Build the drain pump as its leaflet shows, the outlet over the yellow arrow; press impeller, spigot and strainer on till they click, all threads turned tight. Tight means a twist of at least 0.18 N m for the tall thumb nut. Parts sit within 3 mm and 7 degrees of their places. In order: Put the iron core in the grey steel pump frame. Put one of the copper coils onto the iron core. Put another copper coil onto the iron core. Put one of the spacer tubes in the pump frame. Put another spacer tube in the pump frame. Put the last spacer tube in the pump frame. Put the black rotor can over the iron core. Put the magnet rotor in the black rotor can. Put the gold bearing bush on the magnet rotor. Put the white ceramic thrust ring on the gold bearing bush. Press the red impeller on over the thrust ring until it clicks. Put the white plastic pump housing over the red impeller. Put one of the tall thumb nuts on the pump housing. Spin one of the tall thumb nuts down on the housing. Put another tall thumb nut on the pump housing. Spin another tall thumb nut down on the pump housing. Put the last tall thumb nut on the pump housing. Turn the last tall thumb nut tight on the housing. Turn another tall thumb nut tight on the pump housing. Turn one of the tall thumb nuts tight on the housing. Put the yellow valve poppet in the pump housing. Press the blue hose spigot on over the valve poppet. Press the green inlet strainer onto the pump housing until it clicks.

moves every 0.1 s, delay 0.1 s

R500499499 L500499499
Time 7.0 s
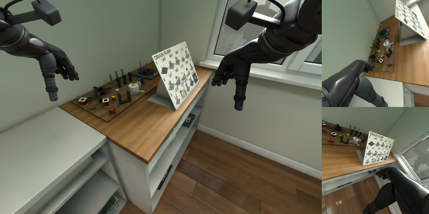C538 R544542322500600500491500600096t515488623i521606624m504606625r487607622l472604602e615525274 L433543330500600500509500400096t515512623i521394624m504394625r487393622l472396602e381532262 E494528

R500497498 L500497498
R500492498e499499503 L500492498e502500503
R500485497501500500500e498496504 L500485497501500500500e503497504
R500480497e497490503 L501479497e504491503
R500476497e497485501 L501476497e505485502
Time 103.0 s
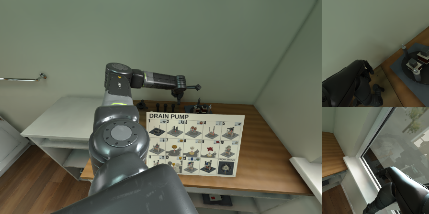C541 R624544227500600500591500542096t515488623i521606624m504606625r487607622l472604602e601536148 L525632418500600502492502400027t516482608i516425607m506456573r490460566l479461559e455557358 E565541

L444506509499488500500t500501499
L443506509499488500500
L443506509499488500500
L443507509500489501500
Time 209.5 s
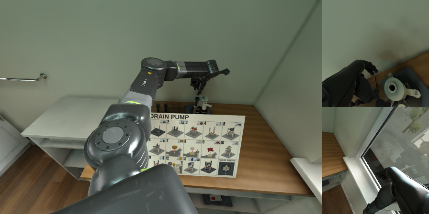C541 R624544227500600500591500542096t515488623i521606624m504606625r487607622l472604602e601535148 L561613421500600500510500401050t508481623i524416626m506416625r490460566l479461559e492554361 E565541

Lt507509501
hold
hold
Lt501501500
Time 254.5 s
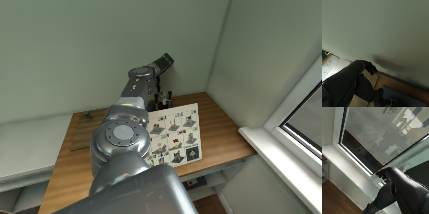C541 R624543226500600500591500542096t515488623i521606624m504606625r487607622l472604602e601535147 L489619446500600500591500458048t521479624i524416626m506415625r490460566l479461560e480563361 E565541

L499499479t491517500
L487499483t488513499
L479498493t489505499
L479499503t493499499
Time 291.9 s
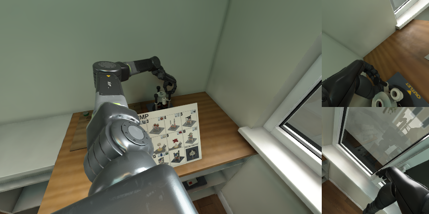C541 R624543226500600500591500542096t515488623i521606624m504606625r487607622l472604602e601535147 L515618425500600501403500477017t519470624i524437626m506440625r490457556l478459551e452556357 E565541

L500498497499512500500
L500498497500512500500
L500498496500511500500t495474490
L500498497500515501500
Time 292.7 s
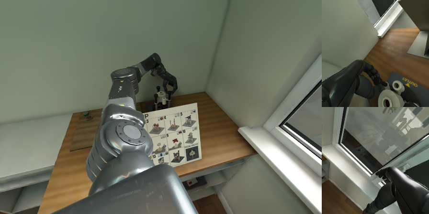C541 R624544226500600500591500542096t515488623i521606624m504606625r487607622l472604602e600535147 L515618425500600500400500510017t518471624i524438626m506440625r490457556l478459551e463563360 E565541

Lt493473489i497516494m499510495
hold
hold
Lt497481494i498512496m500508496
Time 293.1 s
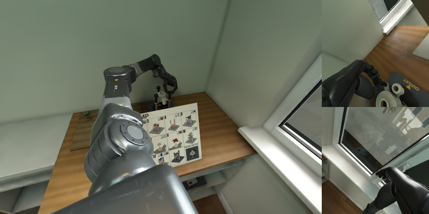C541 R624543227500600500591500542096t515488623i521606624m504606625r487607622l472604602e601535148 L515618425500600501400500501017t515470624i524438626m505439625r490457556l478459551e459561359 E565541

Lt499494499i500503499m500502499
Lt500501500i500499500m500499500
Lt500501500i500499500m500498500
Lt500502500i500498500m500498500
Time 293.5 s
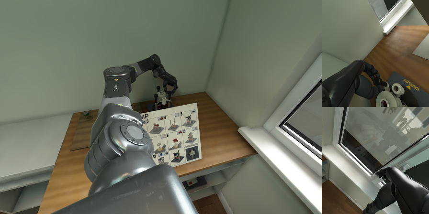C541 R624543227500600500591500542096t515488623i521606624m504606625r487607622l472604602e601535148 L515618425500600501400500501021t516472624i524435626m505437625r490457556l478459551e459561359 E565541

Lt500502500i500498500m500498500
Lt500505499i499493499m500494500r500501502l500500502
Lt500509500i499489499m501489500r500501504
Lt500507500i499492499r500502507l501502505
Ll500501503
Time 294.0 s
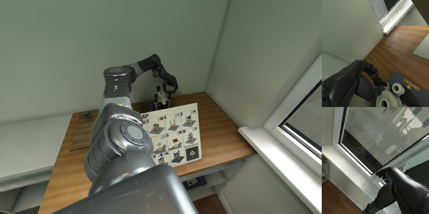C541 R624543227500600500591500542096t515488623i521606624m504606625r487607622l472604602e601535148 L515618425500600501400500501036t516479624i524427625m506429625r490458558l478459553e459561359 E565541

Lr500500503l501503504
Li500501500r500500502l501501503
L500499499500496500500r500500502
L499499499499479500500r500500502
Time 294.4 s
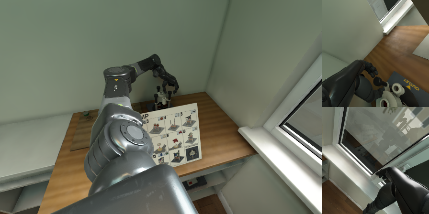C541 R624543227500600500591500542096t515488623i521606624m504606625r487607622l472604602e601535148 L515618425500600501400500501041t515481624i523425625m506425625r490459563l479461557e459561359 E565541

L498499498499462501500r500500502l500500501
L498498497499457500500l500500501
L499498496500460500500l500500501
L500498498500463500500
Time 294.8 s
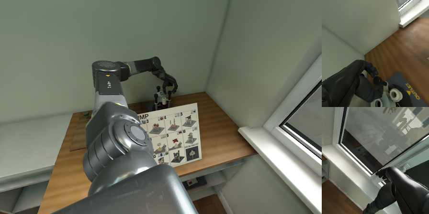C541 R624543227500600500591500542096t515488623i521606624m504606625r487607622l472604602e601535148 L515618425499600500411499455041t516481624i523426625m506425625r490459566l479461559e448551355 E565541

L501499499500465500500
L502499499500466499500e495494497
L502498498501465499500
L501498499501462500500
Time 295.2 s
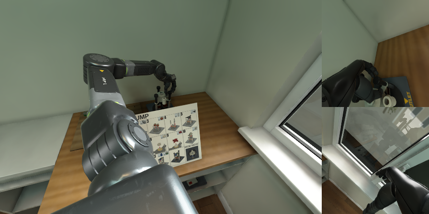C541 R624543227500600500591500542096t515488623i521606624m504606625r487607622l472604602e601535148 L515618424500600499441499419041t516481624i523426625m506425625r490459566l479461559e445548354 E565541

L500498499500460500500
L500499500500456500500
L501498500500451500500
L501499500500449501500
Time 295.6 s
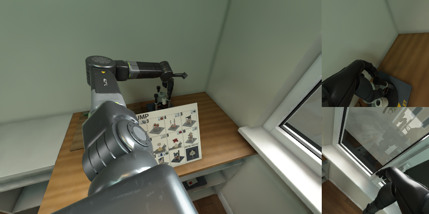C541 R624543227500600500591500542096t515488623i521606624m504606625r487607622l472604602e601535148 L515618425500600499493500400041t516481624i523426625m506425625r490459566l479461559e450554357 E565541

L501499499500449501500
L500499498500463501500
hold
L499499498
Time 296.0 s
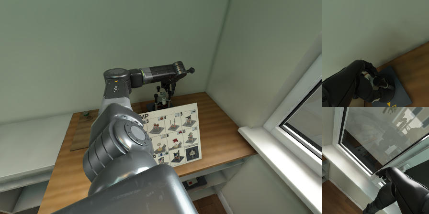C541 R624543227500600500591500542096t515488623i521606624m504606625r487607622l472604602e601535148 L515618425500600500548500412041t516481624i523426625m506425625r490459566l479461559e460564359 E565541

hold
L499499499500500500500
L500499499t499496500i500504500m500505500
Lt499495500
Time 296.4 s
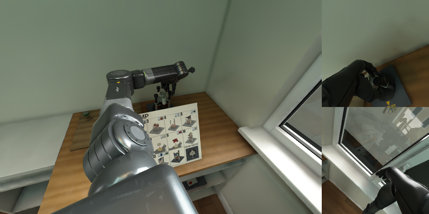C541 R624543227500600500591500542096t515488623i521606624m504606625r487607622l472604602e601535148 L515618425500600500549500413041t516481624i523426625m506425625r490459566l479461559e461564359 E565541

Li500504500m500505500
Lt500496500i500504500m500505500
Lt500496500i500504500m500505500
Li500504500m500505500
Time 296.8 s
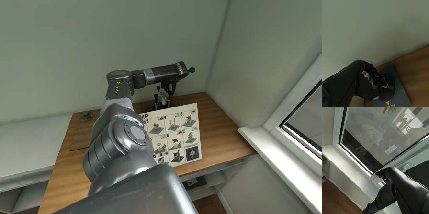C541 R624543227500600500591500542096t515488623i521606624m504606625r487607622l472604602e601535148 L515618425500600500549500413029t515476624i523432625m506432625r490459566l479461559e461564359 E565541

Lt500496500i500504500m500505500
Lt500496500i500504500m500505500
Lt500496500i500504500m500501500
Li500501500m500502499
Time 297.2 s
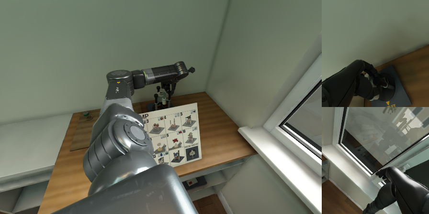C541 R624543227500600500591500542096t515488623i521606624m504606625r487607622l472604602e601535148 L515618425500600500549500413021t515472624i523435625m506437626r490459566l479461559e461564359 E565541

Lt501486496i499506498m500508496r500500498l500499498
Lt503475491i498511496m499513494r500500497l501500497
L500499499500504500500t502479493i499510497m499511496l501499497
L500498499500515500500t502479493i499511497m499512496r500500497l501499497
L499498499500525500500r500500497
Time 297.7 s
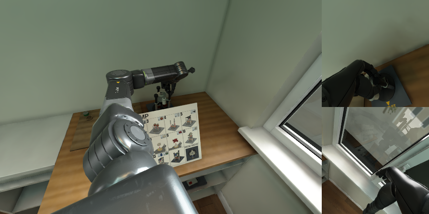C541 R624543227500600500591500542096t515488623i521606624m504606625r487607622l472604602e601535148 L515618425500600500542500409017t516470624i524437625m505438625r490459563l479460556e459563359 E565541

L499498499500530500500t501478492i498512496m500511495l500500498
L500498499500530500500t500474490i498513495m501512494r500500497l500500498
L500498499500530499500t498472488i498515494l500500498
L501498499500528499500t495471488i498516494m500512494r500499497l500499498
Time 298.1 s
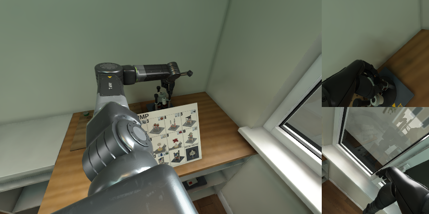C541 R624543227500600500591500542096t515488623i521606624m504606625r487607622l472604602e601535148 L515618425499600500508500400016t522470624i524436625m506441625r490459560l479460554e453557357 E565541

L502498499501521499500t493471488l500499498
L503498499501515500500t490472488m500510495r500499498
L502497499500511500500
L502497499500511499500t488473488i498517494r500499499l500499499
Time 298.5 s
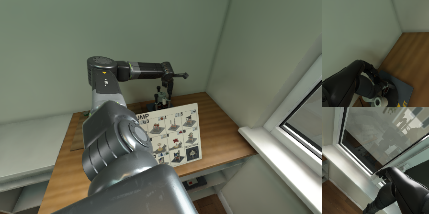C541 R624543227500600500591500542096t515488623i521606624m504606625r487607622l472604602e601535148 L515618425499600500480500402014t524468623i524436625m505442624r490458557l478459551e448550355 E565541

L501499499500496500500
Lt486472488r500499499
hold
hold
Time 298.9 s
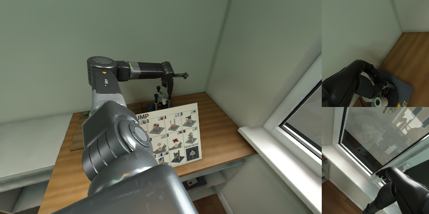C541 R624543227500600500591500542096t515488623i521606624m504606625r487607622l472604602e601535148 L514618425499600500484500401015t523469624i525436625m506441625r490457556l478458551e448551355 E565541

Lt486472488
Lt494486496i498508498m500505498
Lt501500500i500501500m500501500
Lt500501500i500499500m500499500
Lt499501500i500498500m500498500
Lt498501500i500498500m500497500
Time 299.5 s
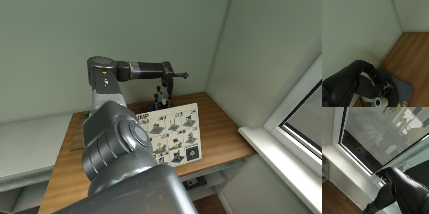C541 R624543227500600500591500542096t515488623i521606624m504606625r487607622l472604602e601535148 L515618425499600500484500401019t524471624i525434625m506440625r490457556l478458551e448551355 E565541

Lt499502500i500497500m500497500
Lt496508500i500492500m500488500r500501504l500502503
Lt494510500i499492500m501484500l500501503
Lt494508500i499495500r500503504l501502506
Lt496504500m501496500r500501505l501500504
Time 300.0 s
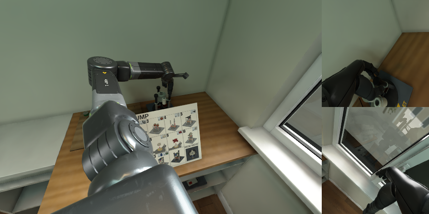C541 R624543227500600500591500542096t515488623i521606624m504606625r487607622l472604602e601535148 L515618425499600500484500401038t519479624i524426626m506426625r490458559l478459553e448551355 E565541

Lm500501500r500501505l500500503
Lt498500500l500500502
L499490498r500500502
L496474497r500500502
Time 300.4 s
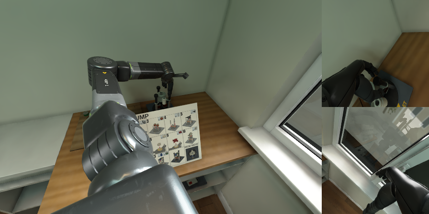C541 R624543227500600500591500542096t515488623i521606624m504606625r487607622l472604602e601535148 L515619425499600500484500401042t516482624i524425626m506425625r490460564l478460557e448551355 E565541

L486467493501492500500l500500501
L470475487501479500500
L458487481500470500500
L453492479500467499500l501501501
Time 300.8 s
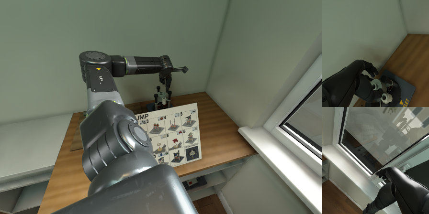C541 R624543227500600500591500542096t515488623i521606624m504606625r487607622l472604602e601535148 L507609421500600501501501400041t515481624i524425626m506425625r490460566l478460559e442542352 E565541

L460500482500472499500
L474511488500481500500
L488516493499491501500
L496510497
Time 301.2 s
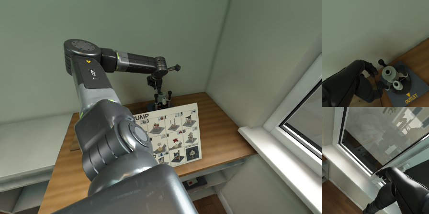C541 R624543227500600500591500542096t515488623i521606624m504606625r487607622l472604602e601535149 L494611416501600501533501406041t515481624i524425626m506425625r490460566l479461560e440537349 E565541

L500502499500499500500
hold
hold
L500505499
